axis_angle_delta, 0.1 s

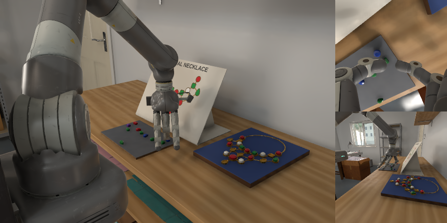R 531 249 844, -4 -6 -100, -62 -78 7, 15, tips 0 -21 158, 30 122 160, 0 18 160, -30 124 157. Camera -102 -517 1324, 60 71 -36, 76 -65 -3

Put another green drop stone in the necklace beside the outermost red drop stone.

position: -1.3 4.3 -0.1; rotation: 0.16 0.00 -0.99 3.0; gripper: 1.5; thumb: 0.0 0.0 0.0; index: 0.0 0.4 -0.4; middle: 0.0 0.0 0.0; ring: 0.0 0.0 0.0
